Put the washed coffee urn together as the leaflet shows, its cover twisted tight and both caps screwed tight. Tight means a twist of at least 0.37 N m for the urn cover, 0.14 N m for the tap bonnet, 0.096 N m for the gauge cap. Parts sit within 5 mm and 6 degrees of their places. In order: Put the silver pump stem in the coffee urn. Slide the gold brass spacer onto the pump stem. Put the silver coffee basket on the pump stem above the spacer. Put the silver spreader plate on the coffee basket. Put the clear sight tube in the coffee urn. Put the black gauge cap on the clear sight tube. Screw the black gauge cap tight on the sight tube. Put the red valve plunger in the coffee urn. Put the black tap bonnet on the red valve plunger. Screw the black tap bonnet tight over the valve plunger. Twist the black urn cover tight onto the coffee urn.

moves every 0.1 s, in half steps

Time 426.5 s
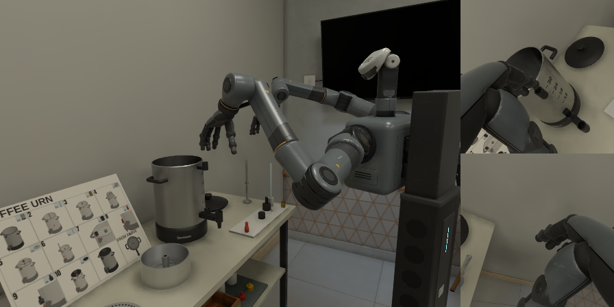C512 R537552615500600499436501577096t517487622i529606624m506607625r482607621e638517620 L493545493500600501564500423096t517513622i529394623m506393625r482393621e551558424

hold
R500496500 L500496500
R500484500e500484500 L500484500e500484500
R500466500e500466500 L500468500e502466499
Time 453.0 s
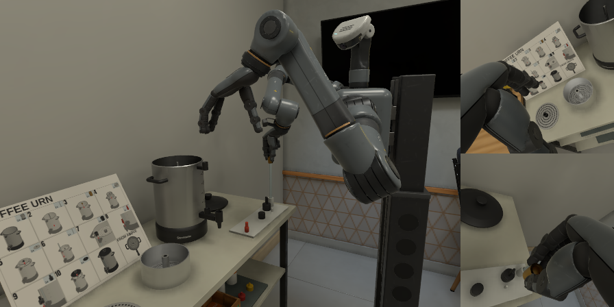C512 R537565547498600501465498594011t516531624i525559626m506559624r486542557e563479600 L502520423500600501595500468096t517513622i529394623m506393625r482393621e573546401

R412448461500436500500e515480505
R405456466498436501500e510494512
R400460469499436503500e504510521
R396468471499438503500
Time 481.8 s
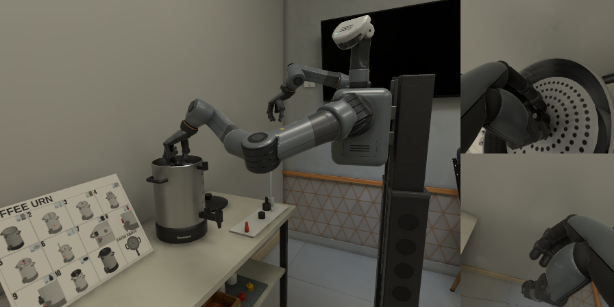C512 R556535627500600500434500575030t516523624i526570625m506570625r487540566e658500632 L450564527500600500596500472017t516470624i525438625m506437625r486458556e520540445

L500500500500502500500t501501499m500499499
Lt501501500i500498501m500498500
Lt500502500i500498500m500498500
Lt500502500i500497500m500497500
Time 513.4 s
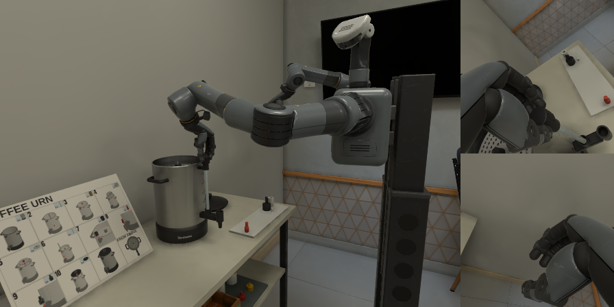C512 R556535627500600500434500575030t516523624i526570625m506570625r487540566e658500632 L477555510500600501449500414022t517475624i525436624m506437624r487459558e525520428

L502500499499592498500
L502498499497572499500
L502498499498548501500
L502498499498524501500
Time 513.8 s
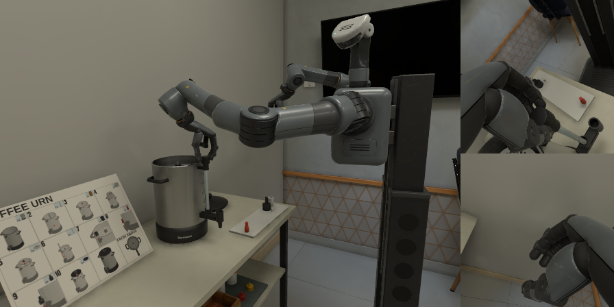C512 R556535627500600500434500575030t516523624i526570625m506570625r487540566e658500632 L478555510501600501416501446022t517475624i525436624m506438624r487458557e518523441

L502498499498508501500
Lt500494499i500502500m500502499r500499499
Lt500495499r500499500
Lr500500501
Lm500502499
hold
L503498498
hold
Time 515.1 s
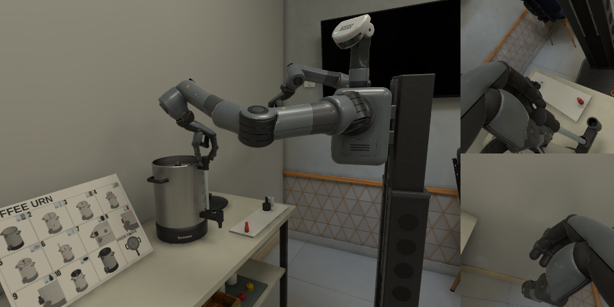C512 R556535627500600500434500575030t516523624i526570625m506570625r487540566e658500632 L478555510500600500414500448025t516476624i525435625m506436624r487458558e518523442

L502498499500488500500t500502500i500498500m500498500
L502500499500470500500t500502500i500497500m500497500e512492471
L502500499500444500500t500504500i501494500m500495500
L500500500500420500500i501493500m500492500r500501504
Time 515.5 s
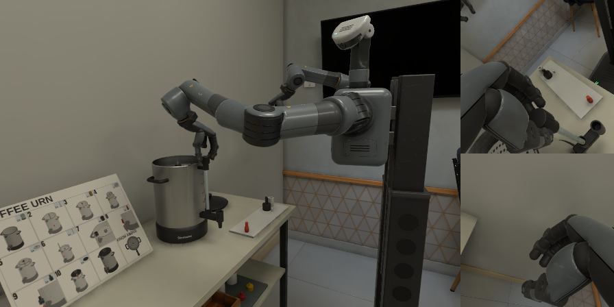C512 R556535627500600500434500575030t516523624i526570625m506570625r487540566e658500632 L478555510500600500435500424032t516479624i526431625m506432624r487458558e521521436

L500500500501408502500t501501500r500501505
L500500500501402502500r500501505
L498500501501400502500r500501505e556464431
L498500501500400500500r500501504
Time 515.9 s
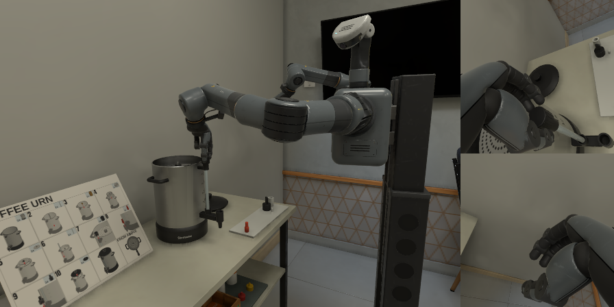C512 R556535627500600500434500575030t516523624i526570625m506570625r487540566e658500632 L477555510500600499503499400037t517480624i526427625m506427624r487459565e531517421

L500500500501402502500
L500500500501404502500
L500500500501406502500
L498500501501406502500
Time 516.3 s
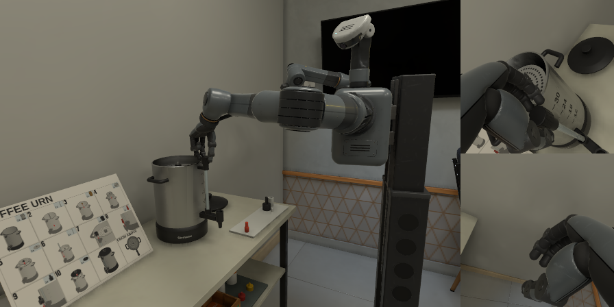C512 R556535627500600500434500575030t516523624i526570625m506570625r487540566e658500632 L477555510501600499568499427037t517480624i526427625m506427624r487460566e539511414

L498500501501404502500
L499498503501400502500
L498498501501402502500e454524543
L497498499499408503500
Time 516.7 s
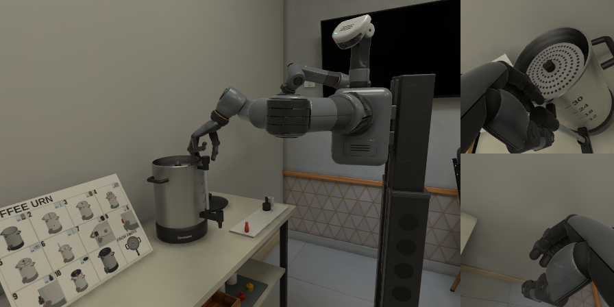C512 R556535627500600500434500575030t516523624i526570625m506570625r487540566e658500632 L477555510500600501600500492037t517480624i526427625m506427624r487460566e533514419

L499498498498428501500
L500500500498452501500
L500500500497476499500
L501500497499492498500
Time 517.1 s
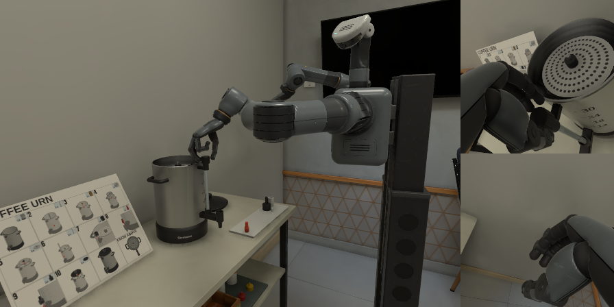C512 R556535627500600500434500575030t516523624i526570625m506570625r487540566e658500632 L477555510500600500597500522037t517480624i526427625m506427624r487460566e526518427

hold
hold
hold
hold
L499502503
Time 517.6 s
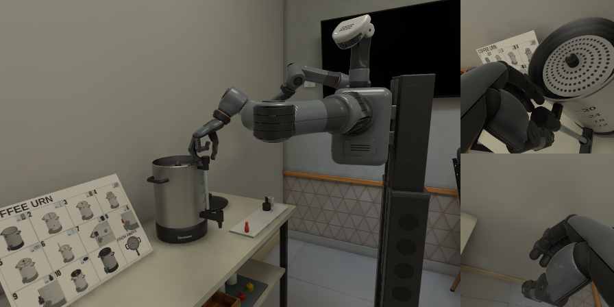C512 R556535627500600500434500575030t516523624i526570625m506570625r487540566e658500632 L477555510500600500597500523037t517480624i526427625m506427624r487460566e526518427

hold
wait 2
Lt500495500i500505500m500504500
Lt500494500m500505500
L500500500500498500500t500494500i500505500m500505500
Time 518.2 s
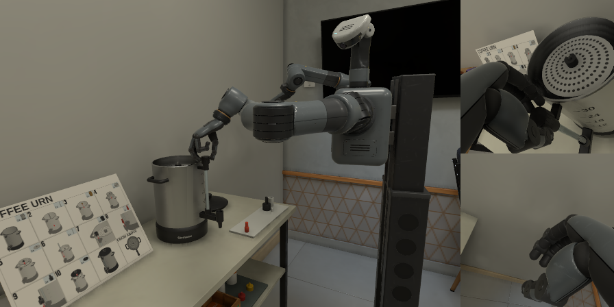C512 R556535627500600500434500575030t516523624i526570625m506570625r487540566e658500632 L477555510500600500597500522030t517476624i526430625m506430624r487460566e526518427

Lt500495500i500505500m500505500
Lt500500499i500505500m500505500
Li500505500m500505500
L497500499500498500500i500501500m500505500
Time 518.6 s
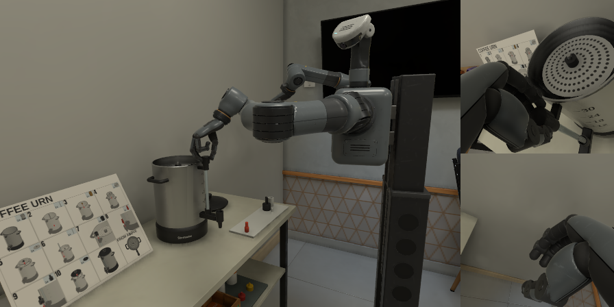C512 R556535627500600500434500575030t516523624i526570625m506570625r487540566e658500632 L477555510500600500597500523024t517476624i525434625m506435625r487460566e526518428

L500500500500500500500t500496499i500502499m500500499
L503500501500512500500t501490499i500503499m500500499r500500498
L503500501500530500500t501491499r500500497e519484478
L500500500500558500500m500502499
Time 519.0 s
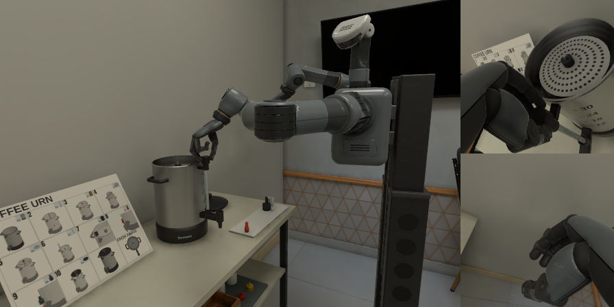C512 R556535627500600500434500575030t516523624i526570625m506570625r487540566e658500632 L477555510500600500599500517023t517474623i525435625m506436624r487460565e527517425

L500500500500580500500t500494499r500500497
L500500500502592499500r500500497
L501502502502598499500t500493499i500504499m500503499
L501502502502598499500t500492498r500500497
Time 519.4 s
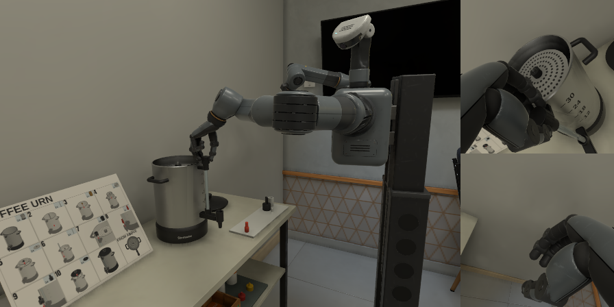C512 R556535627500600500434500575030t516523624i526570625m506570625r487540566e658500632 L477555510500600499586499449022t517474624i525435625m506436624r487460561e537512415

L499500503502596499500i500505499
L498502501500596500500r500499497
L498502501500596500500
L501500502500596500500i500504499
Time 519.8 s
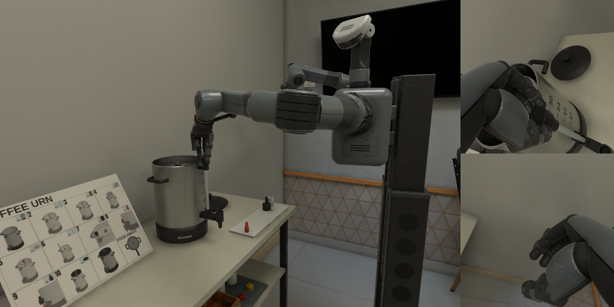C512 R557535627500600500434500575030t516523624i526570625m506570625r487540566e658500632 L477556510500600500531500405022t517474623i525435625m506436624r487459558e536512416

L501500502500598500500r500499499
L501500502499602498500e443532560
L501500502499602498500
L501500502499598498500
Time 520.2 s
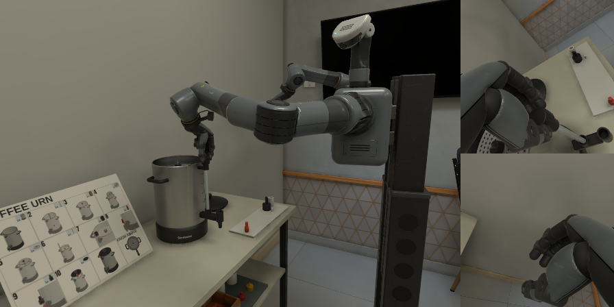C512 R556535627500600500434500575030t516523624i526570625m506570625r487540566e658500632 L477556510500600501458500409022t517474623i525435625m506436624r487458557e526519428

L503500501497594499500
L503500501497574499500
L503500501497548499500
L503498501498526501500
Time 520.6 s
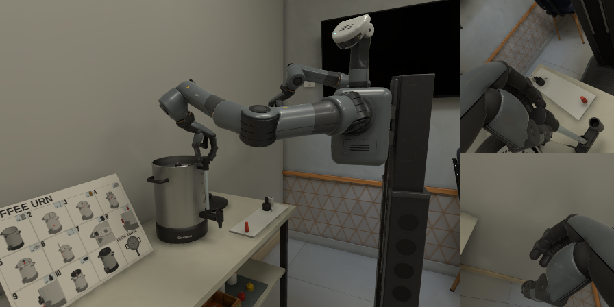C512 R556535627500600500434500575030t516523624i526570625m506570625r487540566e658500632 L478556510500600501417501444022t517474623i525436625m506436624r487458557e518522441

hold
hold
Lt500493499i500503499r500499499
Lt500497500i500501500m500501500
L501500502497502499500t500501500i500499500m500499500r500501500
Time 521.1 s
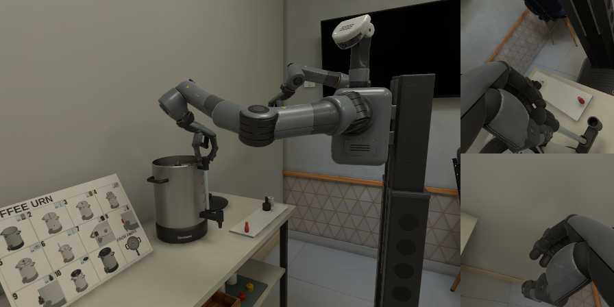C512 R556535627500600500434500575030t516523624i526570625m506570625r487540566e658500632 L478556510500600501415501448023t517475624i525435625m506436624r486457556e518522442

L501500502497500499500r500501501
L500500500498486501500t500501500i500498500m500498500e504492488
L500500500498470501500t500502500i500497500m500497500
L502500499498444501500t500504500i501494500m500494500
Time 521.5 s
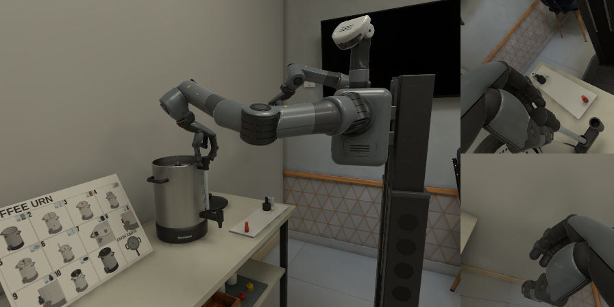C512 R556535627500600500434500575030t516523624i526570625m506570625r487540566e658500632 L477556511500600500424500435028t517478624i525433625m506434624r487458557e519521439

L502500499500420500500t500505500i501493500m500493501r500501504
L501500497500408500500r500502506e546482423
L499500498500402500500t499500500i500498500m500497500r500502506
L500500500501400502500r500500505
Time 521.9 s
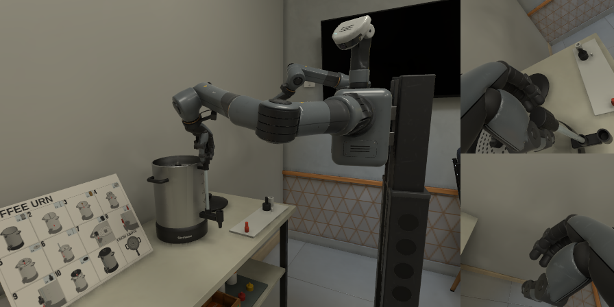C512 R556535627500600500434500575030t516523624i526570625m506570625r487540566e658501632 L477556510500600499484499401038t517481624i526427625m506428625r487460563e528518425

L500500500501400502500r500500504
L500500500501402502500t500499500
L500502500501404502500
L500500500501406502500
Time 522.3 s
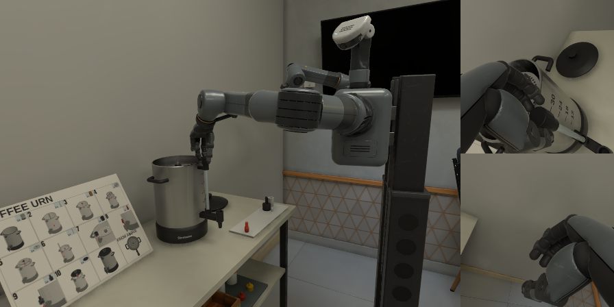C512 R556535627500600500434500575030t516523624i526570625m506570625r487540566e658500632 L477556510500600499555499416036t517480624i526427625m506427624r487460567e538511415

L500500500501406502500
L498500501501404502500e486506511
L498500501501400502500
L497498499501402502500
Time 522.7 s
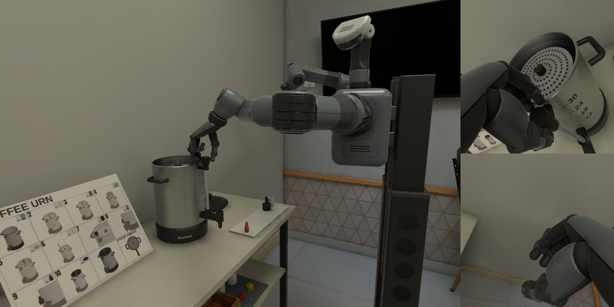C512 R556535627500600500434500575030t516523624i526570625m506570625r487540566e658501632 L477556510500600500597500474036t517480624i526427625m506427624r487460567e535512417

L499500498498408501500
L499500498498428501500
L500500500498452501500
L502498499497474499500e482498521
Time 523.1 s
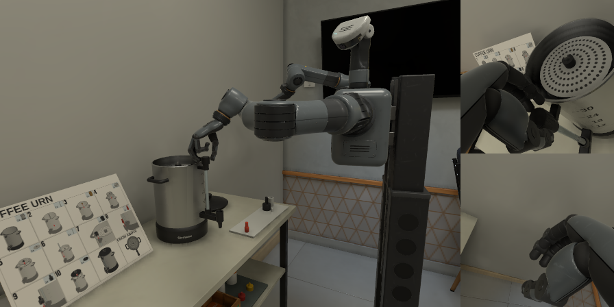C512 R556535627500600500434500575030t516523624i526570625m506570625r487540566e658501632 L477556510500600500598500521036t517480624i526427625m506427624r487460567e527517426

L502500499
L500500500500500500500
hold
Lt500498500i500502500m500501501
Lt500494500i499505500m500504501
